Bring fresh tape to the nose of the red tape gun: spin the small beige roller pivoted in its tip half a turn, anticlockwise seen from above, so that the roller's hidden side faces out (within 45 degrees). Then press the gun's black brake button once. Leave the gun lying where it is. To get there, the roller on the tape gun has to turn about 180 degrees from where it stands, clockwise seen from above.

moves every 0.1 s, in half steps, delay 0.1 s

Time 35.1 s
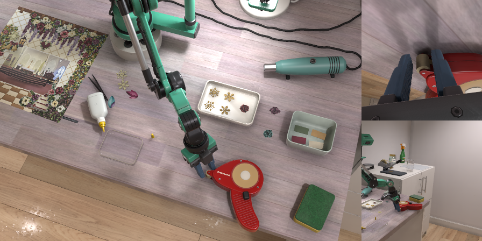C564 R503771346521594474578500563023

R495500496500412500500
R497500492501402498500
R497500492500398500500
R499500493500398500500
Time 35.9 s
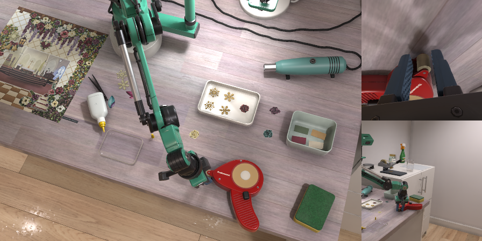C564 R503771343530594515456499590023

R501500498500486500500
hold
hold
R500502500500502500494
hold
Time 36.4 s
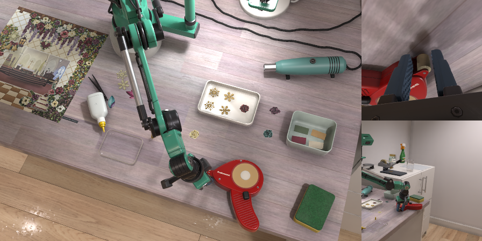C564 R503771343528594519446500584023

R500500500
hold
R500500500500500500494
hold
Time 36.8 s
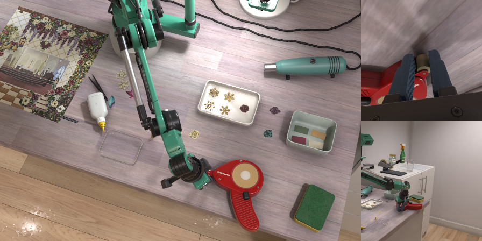C564 R503771343529594519446500584017

hold
R499500502500520500500
R498500504500546500495
R500500506500572500504
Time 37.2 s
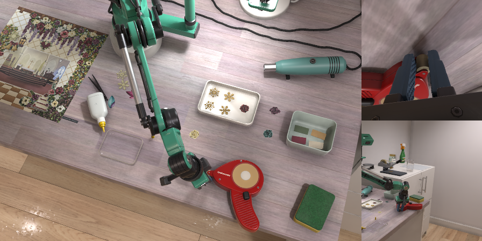C564 R503771343530594516455500590015

R499500508500592500500
R499500508500600500500
R501500507500602500500
R503500508500604500500
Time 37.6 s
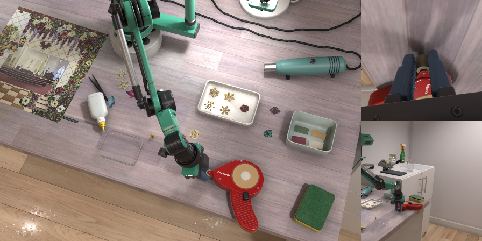C564 R503771345533594493522500598015

R503500508500602500500
R503500503500586500500
R504500502500566500514
R504500502500538500508
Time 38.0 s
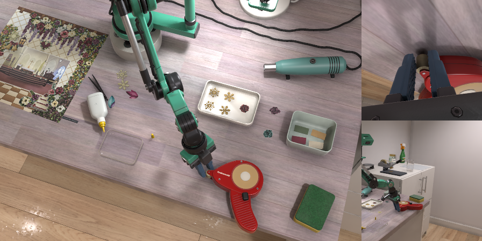C564 R503771346521594473579500561015

R502500501500516500500
hold
hold
hold
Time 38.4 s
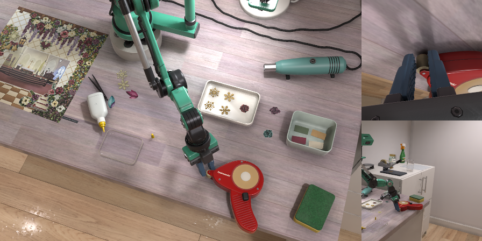C564 R504771346518594471586500551015

hold
hold
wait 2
R497480503
R498462506
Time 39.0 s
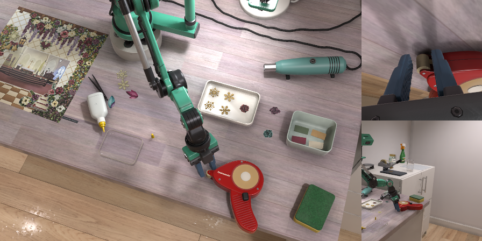C564 R504771346518594471586500551023

R511460494505500504500
R529466477512500507494
R544476460516500509500
R557486450519500512500
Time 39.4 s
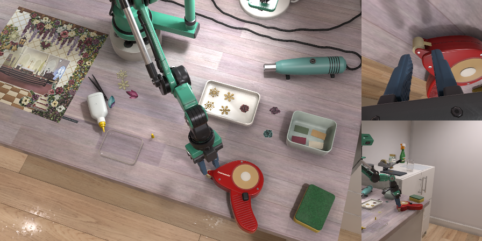C564 R507763343514596477586500551023

R563492446507500505500
R569496442484500491494
R562502448470500483500
R544508462472500484497
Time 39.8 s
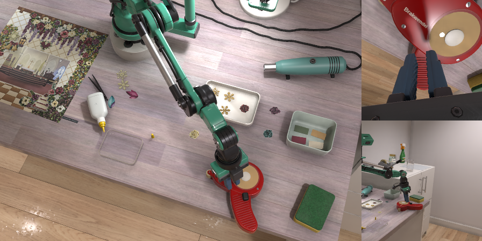C564 R520761333513597478586500551011

R527508476479500487500
R510502491491500494497
hold
hold
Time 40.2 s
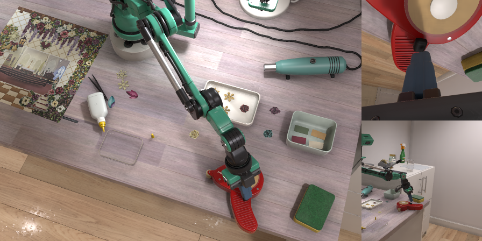C564 R526762327521591464586501551000

R500502500
R500510500
R500516500
R500518500
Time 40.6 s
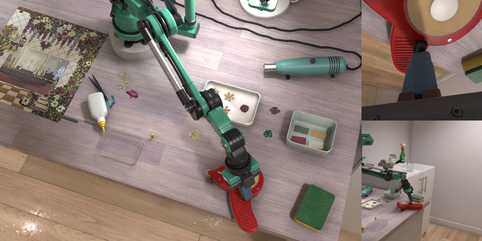C564 R526763327521591464586501551000

R500516500
hold
hold
R499486502
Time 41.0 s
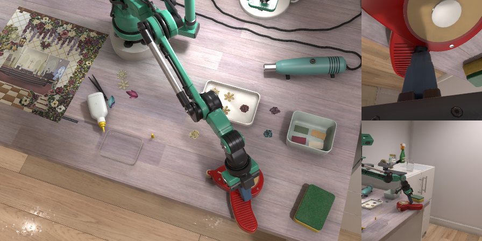C564 R526765327521591464586501551000

R498462506504500502540
R492436514509500504540
R486422523514500508540
R485432526517500511540
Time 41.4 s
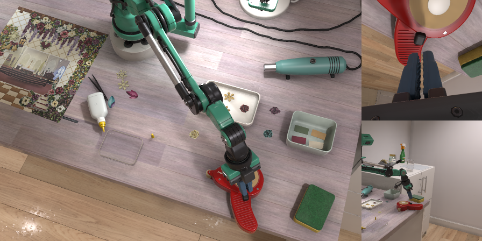C564 R525755330519593468586500551015

R485450526517500511540
R489476517510500506532
R496494505
hold
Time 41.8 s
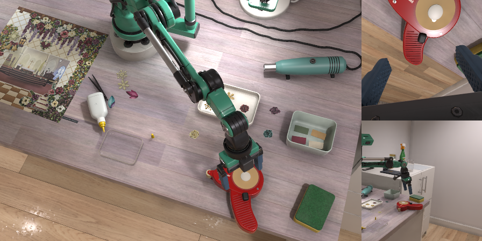C564 R522746334513597477586501551076

R500500500
hold
hold
hold
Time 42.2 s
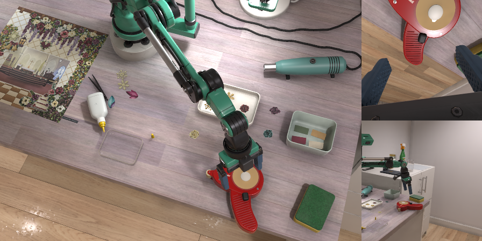C564 R522746334513597477586501551076

hold
hold
hold
hold
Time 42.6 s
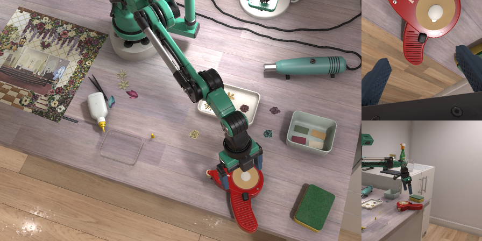C564 R522746334513597477586501551076

done
